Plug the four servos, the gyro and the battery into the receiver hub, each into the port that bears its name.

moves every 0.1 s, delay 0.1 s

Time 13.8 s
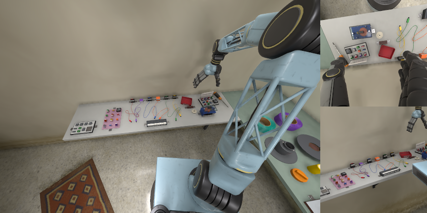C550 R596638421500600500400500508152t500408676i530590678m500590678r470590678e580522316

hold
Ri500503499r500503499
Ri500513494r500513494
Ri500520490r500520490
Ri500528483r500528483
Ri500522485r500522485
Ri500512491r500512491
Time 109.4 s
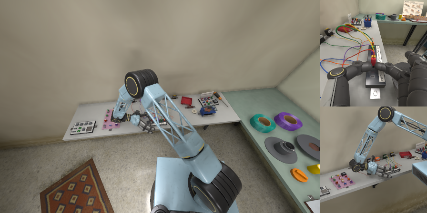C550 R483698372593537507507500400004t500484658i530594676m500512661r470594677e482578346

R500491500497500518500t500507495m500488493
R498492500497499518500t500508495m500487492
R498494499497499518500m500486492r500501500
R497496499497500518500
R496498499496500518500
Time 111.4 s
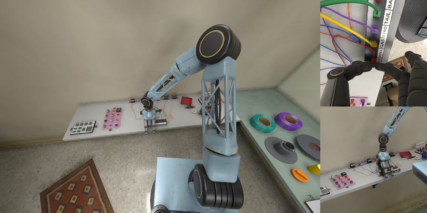C550 R477700370490599495517497402005t500484658i530594676m500512661r470595676e553542347

Rt500504498m500493496
hold
hold
hold
hold
R500501500
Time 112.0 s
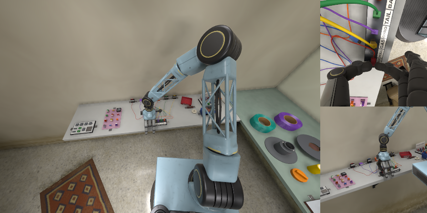C550 R477700370490599495517496402005t500484658i530594677m500512661r470594677e553543348

R500502500
R500502500
R500500500
Rt500505497i500500499m500492496r500501500
Rm500492495
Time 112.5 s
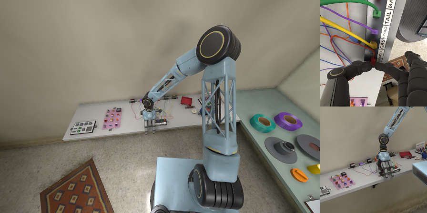C550 R477701370490599495517496402005t500484658i530594677m500512661r470594677e553543348

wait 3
Rm500492496
Rt500504497m500493496
R500501500t500503498m500495497
Rt500501499m500498499
Rt500499500m500501500
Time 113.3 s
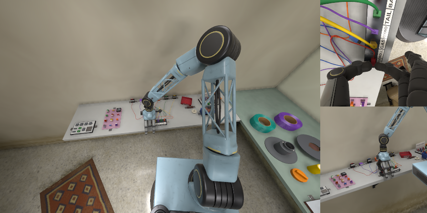C550 R477701370490599495517496402005t500484658i530594676m500512661r470595676e553543348

hold
Rm500502500
Rt500498500
Rt500496500i500502499m500504500r500502499
Rt500496500i500504498m500505500r500504498
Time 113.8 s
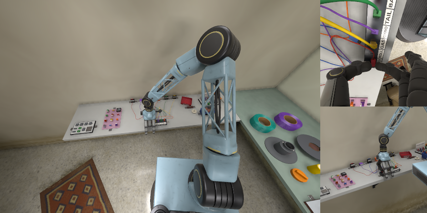C550 R477701370490599495517496402008t500483658i530594676m500514661r470595676e553543348

Rt500498500i500517491m500504500r500516491
Ri500520489m500502500r500519489
Ri500516490m500500499r500519488
Ri500515490r500515489
R501499500500500501500i500510492r500510492
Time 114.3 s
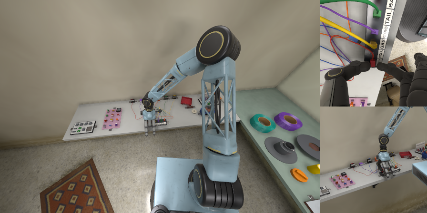C550 R477701370490599495517496402015t500480658i530613666m500518661r470614666e553543348

R504499501498500505500i500508494
R507500501496500508500r500503497
R509501502495500511500i500505496r500502498
R509502502495500511500
R508502502496500509500i500502498
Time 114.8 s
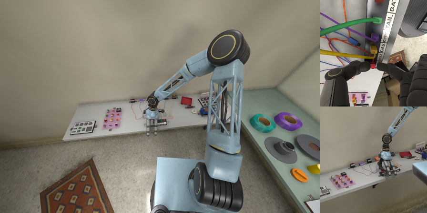C550 R480701371478597489518493402014t500480658i530624658m500518660r470624657e566547351

R505503501497500506500
R502503500
hold
R500501499
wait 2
R499499499501499494500
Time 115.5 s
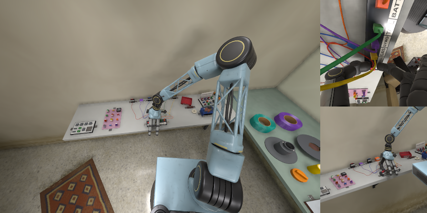C550 R482702371471595486518492402014t500480658i530625657m500518660r470624657e577553354

R499497499503497488500
R496496500504497485500
R497496501504497485500
R499497501503498490500
R499499500
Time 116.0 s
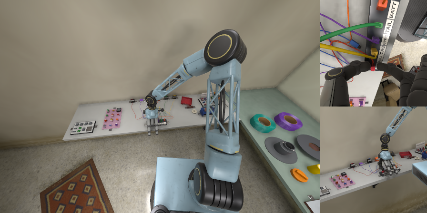C550 R481701371490599490521492403014t500480658i530625657m500518660r470624657e560546351

hold
hold
hold
hold
hold
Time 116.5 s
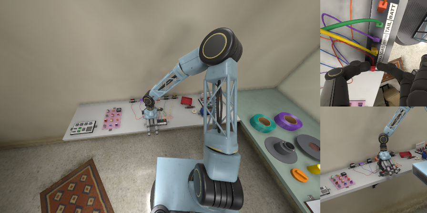C550 R481701371493599491521492403014t500480658i530625657m500518660r470624657e557545350

R499499500
R497499500
R498499500
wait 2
Rt500503500m500497500
Rt500505500m500495500
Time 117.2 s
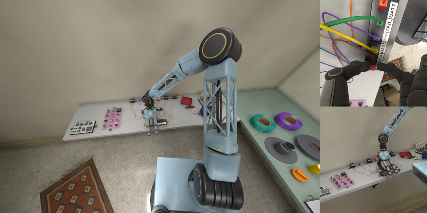C550 R480700371493599491521492403014t500480658i530625657m500518660r470624657e556545350

R500499500
Rt500504500m500495500
Rt500504500m500495500
Rt500501499i500499501m500496498
Rt500506495i500495505m500488492r500495505
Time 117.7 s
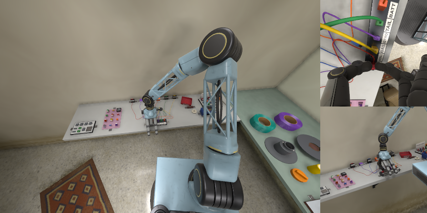C550 R480700371493599491521492403005t500485658i530625657m500513661r470624657e557545350

Rt500511492i500493506m500480486r500493506
Rt500514490i500492506m500478485r500493506
Rt500515490i500491507m500477485r500490508
Rt500516490i500494505r500494505
Ri500497502r500495503
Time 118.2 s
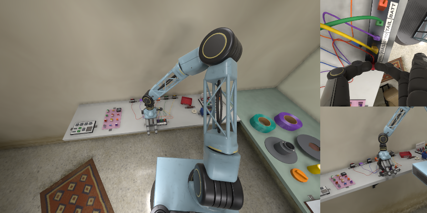C550 R480700371493599491521492403005t500484659i530612667m500512660r470614666e556545350

Ri500498501
Rm500478486r500497502
R500500499500500498500i500496502r500494504
R500499499501500495500i500495503
R499498500502501491500i500495503r500497502
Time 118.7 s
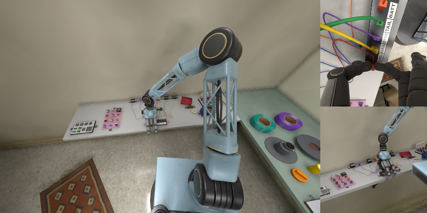C550 R480700371494599491521492403004t500484659i530607670m500512660r470607671e556545350

R498496500503501486500t500516489i500495503
R497494500503501483500
R497493500504501482500
R498492500504501481500
R498492500504501481500
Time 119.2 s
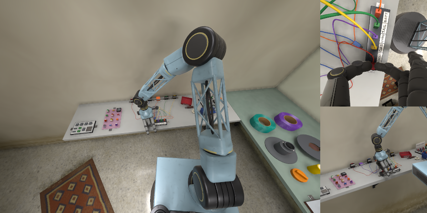C550 R480698371519598495518492402004t500484659i530601674m500512660r470604673e538543347

R498492500504500481500
R498493500504500481500
R498493499504501481500
R498493500504501481500
R498493500504501482500
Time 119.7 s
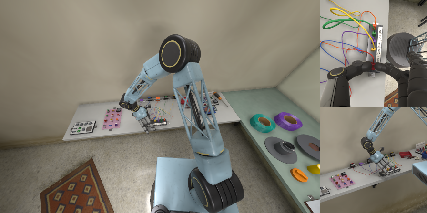C550 R480693371550586500514492401004t500484659i530601674m500512660r470604673e518548345

R498494501504501482500
R499497502504500481500
R500501502504500481500
R502505502504501481500
R504507502504501482500
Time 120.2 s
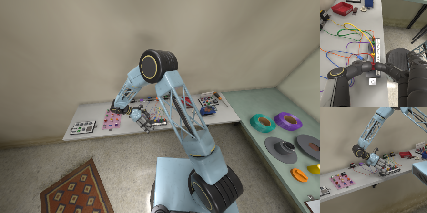C550 R480691372576565504510495401004t500484659i530601674m500512660r470604673e499559345

R504508501504500482500
R503507500504500482500
R502506500503501484500
R502504500502501488500t500516488m500478487r500501499
R503503499502500493500
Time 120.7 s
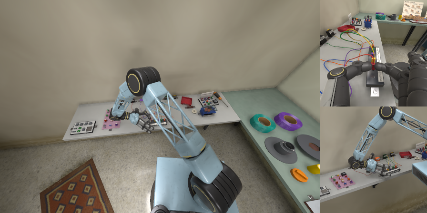C550 R482694373593537506507498400004t500484659i530601674m500512660r470604673e483576346

R502502499501499497500
Rr500498501
Rr500496502
hold
hold
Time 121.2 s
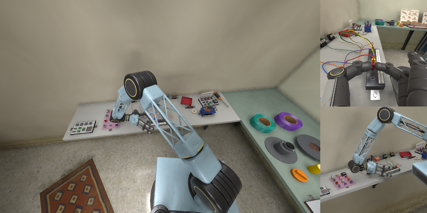C550 R482694372595530506507499400004t500484659i530601674m500512661r470603673e480580346

Rr500497501
hold
Rr500496501
Rr500496502
hold
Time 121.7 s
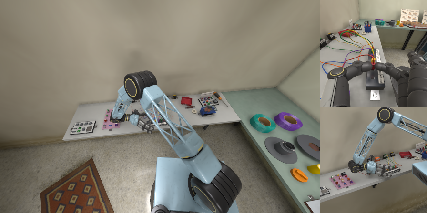C550 R482694372595530506507499400004t500484658i530601674m500512661r470598675e480580346

R501500500500501500500
R502502501500502499500
R503503501499502498500
R502503500
R502502500500501500500
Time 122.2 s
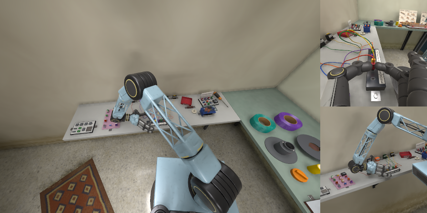C550 R483695372596529504505498400004t500485658i530601674m500513661r470595676e480581346

R501502500
R501503500
R501503500t500514491m500476483r500499500
Rt500512493m500474481
hold
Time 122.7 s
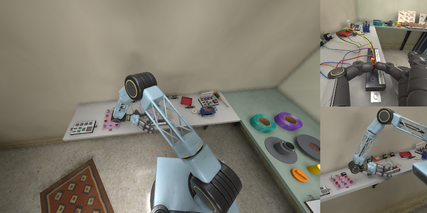C550 R483696372596529503504498400004t500487656i530601674m500514663r470595676e480582347

hold
hold
R500500500t500510495m500476482
R500499500m500477483
R499497500t500509496m500478484
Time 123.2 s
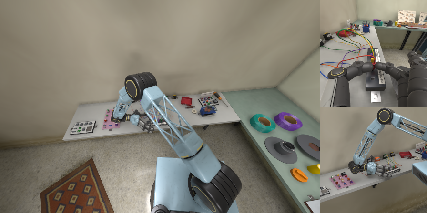C550 R483696372596529503504498400004t500487656i530601674m500514663r470594676e480582347

R498496500t500508496m500479484
hold
R500498500t500508497
Rt500507497
hold
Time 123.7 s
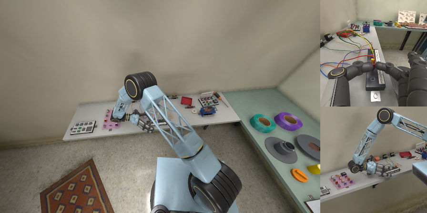C550 R483695372596529503504498400004t500487656i530601674m500514663r470594676e480581346

R500500500m500480485
hold
R500500500t500507497
hold
hold
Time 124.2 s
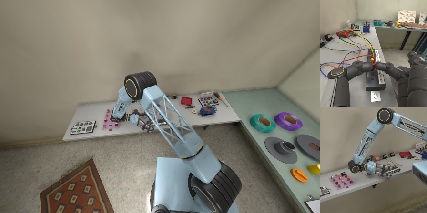C550 R483695372596529503504498400004t500485657i530601674m500513662r470594676e480581347

R500500501499503499500
R500499501498507499500t500510494m500483488
R500500503497512498500t500512492m500486492
R500500504497516498500t500513491m500493499
R501501504496519497500
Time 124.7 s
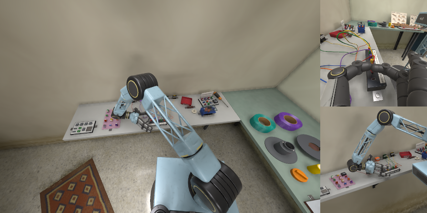C550 R482695373596527490491495401000t500484660i530601674m500503653r470594676e481585349

R501501503496518497500m500492498
R501502502496514498500t500512492
R501501501498509499500m500491497
Rt500512492
R500500500t500512492
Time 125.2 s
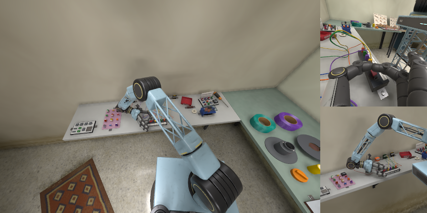C550 R483695374591523464466490407000t500485660i530601674m500504655r470594676e485594356

Rm500490497
Rt500510494i500496502m500493499r500495502
Rt500506496i500493503m500499502r500491503
Rt500504497i500497502m500503503r500495502
Ri500502498r500508497
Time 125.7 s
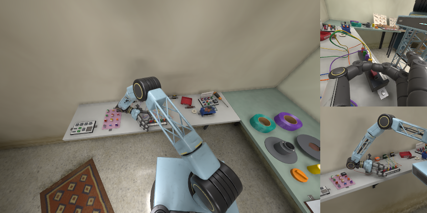C550 R483695374591522464466490407000t500485660i530596676m500504656r470588678e485594356

Rt500503497i500507496r500515494
Ri500509494r500516492
Ri500509495r500512494
Ri500507496r500508495
R500499500t500500498i500507495m500503501r500507495
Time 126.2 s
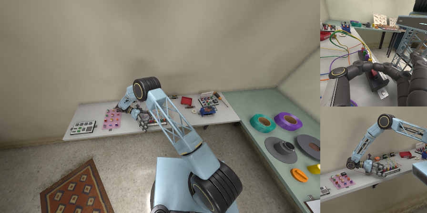C550 R483695374591522465466490407000t500486659i530605671m500507658r470605671e485594356

Rt500495499i500512491m500509502r500512492
R500497500501500503500t500491500i500515489m500513502r500514490
R499495499503499506500i500511492r500512490
R500494499506497510500i500508494
R500494499508495514500t500498500r500505496
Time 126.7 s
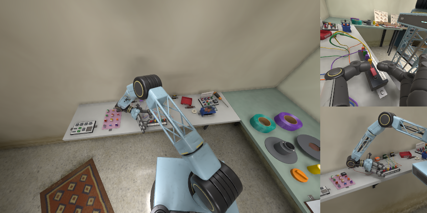C550 R482694374590527466467490406014t500480658i530621660m500518660r470620661e486591355

R500493499508495516500i500502498
R500493498508495516500m500499500
R500494499508494516500m500499500r500504496
R500494499507493517500
R502496498505493517500r500503497
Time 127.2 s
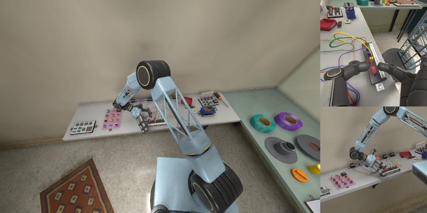C550 R482692373580557483480499402018t500478658i530624657m500519660r470622659e495569350

R503499498504493517500r500504496
R504501499503492517500r500503497
R504501499501492518500r500504496
R504502499500492518500r500503497
R504502499499493517500
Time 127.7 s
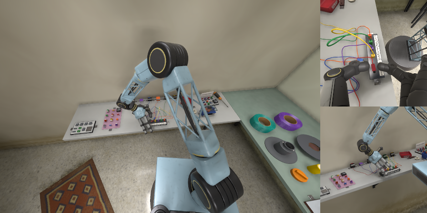C550 R483692373559580497495501400018t500478658i530625657m500519660r470621660e509551344

R504502499497493517500
R503503499496493518500
R504503500495494518500r500503497
R503503500494494517500
R503503501493495517500
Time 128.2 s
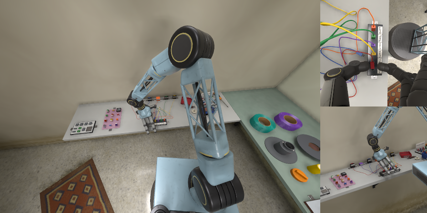C550 R484694373531595499508496400018t500478658i530625657m500519660r470620661e527540342

R502502501493495517500r500503497
R502502501494496514500
R502501500496498510500r500503497
R501501500r500503497
R501500500499500502500r500506494
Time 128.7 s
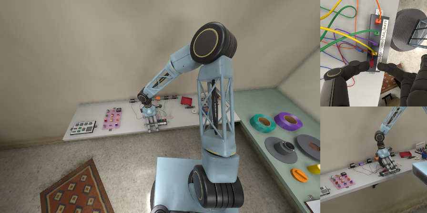C550 R484695373509599492517490402018t500478658i530625657m500519660r470618663e546540344

hold
hold
R501504500500500504500
R501508501501501509500
R503509501501501511500
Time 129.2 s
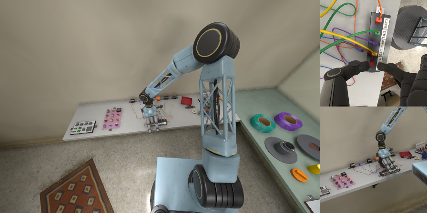C550 R485696373504600491518491402018t500478658i530625657m500519660r470619662e549540345

R502509500501501510500
R501507500501500507500
R501505500
hold
hold
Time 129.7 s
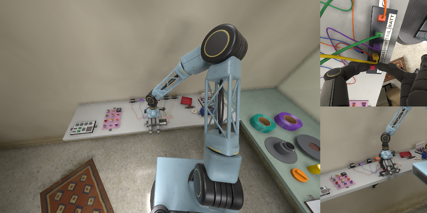C550 R485700373491599493518495402018t500478658i530625657m500519660r470619662e557542347

R500500500
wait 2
Rt500504500m500497500
R499500500t500505500m500495500
Rt500505500
Rt500504500m500495500
Rt500504500m500495500
Rt500504500m500495500
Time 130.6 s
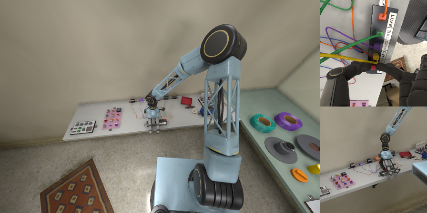C550 R484700373491599493518495402009t500482658i530625657m500515660r470619662e557542347

Rt500500499m500498499
Rt500501498i500496504m500495497r500503497
Rt500501497i500493506r500501499
Rt500505498i500493506m500494497r500499500
Rt500506498i500494505m500493497r500499501
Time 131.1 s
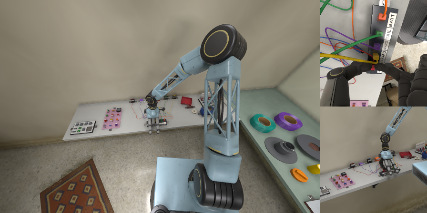C550 R484700373491599493518495402005t500483658i530623658m500512660r470618663e557542347

Ri500492506r500498502
Rt500504498i500492506m500494497r500497502
Ri500492506r500496503
Ri500492505r500496503
Ri500495503r500495503
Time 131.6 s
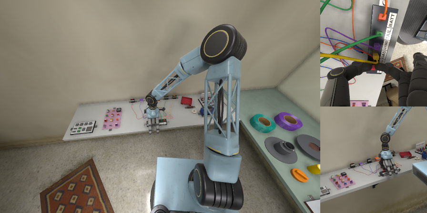C550 R484700373491599493518495402005t500484658i530611668m500512661r470612668e557542347

Rr500497502
Ri500496502m500493496
Rr500497501
R500499500500500498500i500495502r500498501
R500499500500501495500i500495502r500497502
R499497499501501491500i500495502r500495503
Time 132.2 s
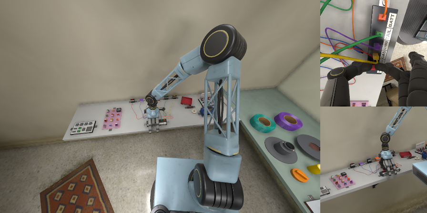C550 R484700373492599493518494402005t500484658i530602673m500512660r470605671e556542347

R498495499503500486500i500495502r500496502
R497493500503500482500m500492496r500499501
R497492500503501481500t500505497m500491495r500499500
R498492500504501481500t500506496m500489494r500499500
R498492500504500481500t500507496m500488493r500501499
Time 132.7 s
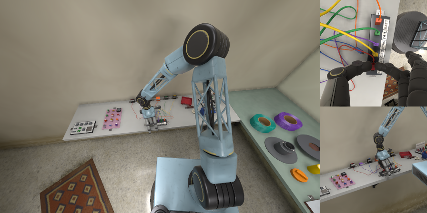C550 R484698373518598496515493401005t500484658i530595676m500512660r470603673e538540344

R497492500503500481500t500508495m500487492r500498501
R497492500503501481500t500509495m500486492r500497501
R498492500504501481500
R497493499504501481500r500497501
R495494499503500481500r500496501
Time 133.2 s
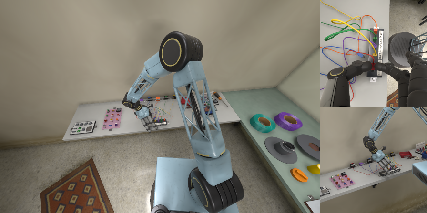C550 R484693373549587501512494401005t500484659i530595676m500512660r470599675e518545343

R494495499503500481500
R493497498504501481500
R492500498504501481500
R494504498503500481500
R498507499503500481500
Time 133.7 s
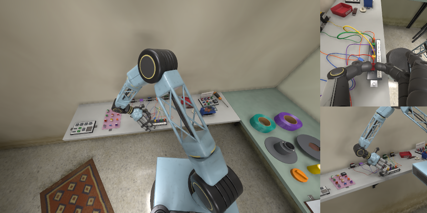C550 R481690373576565504509496400005t500484659i530595676m500512660r470594676e498557343

R501508500503500481500
R503508500503501481500
R503506499503501483500
R503505499503500488500
R502503500502499493500t500508495i500499501m500488493r500500501
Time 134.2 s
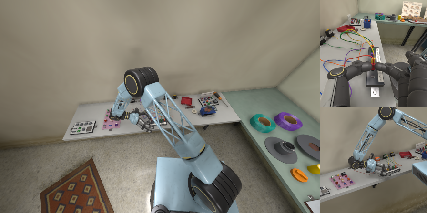C550 R482693372592539505506498400005t500484659i530595676m500512660r470594676e481575344

Rt500505497i500498501m500492496r500499501
R501501500t500504497m500493496
Ri500499500r500499500
R501500500
Ri500501500r500501500
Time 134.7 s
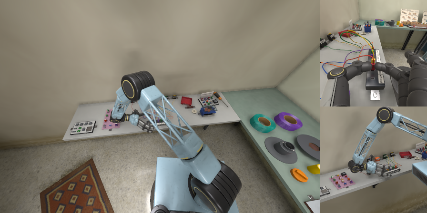C550 R482694372595530506507499400005t500484659i530594677m500512660r470594677e478579343

hold
hold
R501500500500501499500t500506497i500501499m500490495r500501499
R502500500t500507496m500489494
R503501500499501499500t500508496
R503501500m500488493r500499500
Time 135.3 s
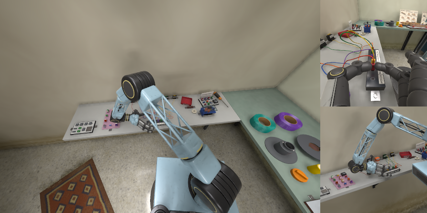C550 R483694372596529505506499400005t500484659i530595676m500512660r470595676e478579344

R502502501i500499501
R501502500
R501502500
R501502500
R501502500
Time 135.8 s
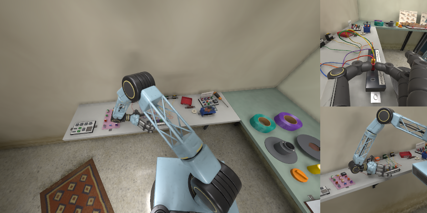C550 R484695373596529505505498400005t500484659i530594676m500512660r470594676e478580344

R501502500
Rt500508495m500487493
Rt500510494m500485491r500501500
R500501500t500511493m500483490
Rt500513492m500481488
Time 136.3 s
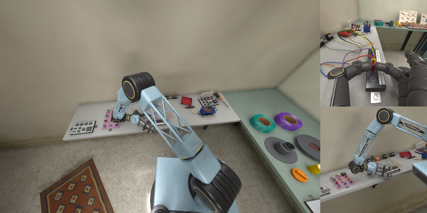C550 R484696373596529505505498400005t500484659i530594677m500512660r470595676e478581345

Rt500515490m500478485
R501501500500500503500m500477484
R501501499499500508500
R501500499498500513500
R501499499498501518500
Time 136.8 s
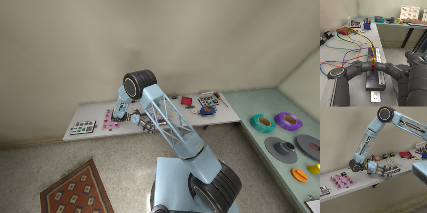C550 R484696373593536505506498400005t500484659i530594677m500512660r470595676e480578345

R501499499497501520500t500514491m500479486r500499501
R501499499497500520500t500513492i500499500m500481488
R501499499497500520500t500509494i500497501m500486492r500496501
R501499499497500520500i500499500r500498501
R502499499497500520500t500508495m500487493
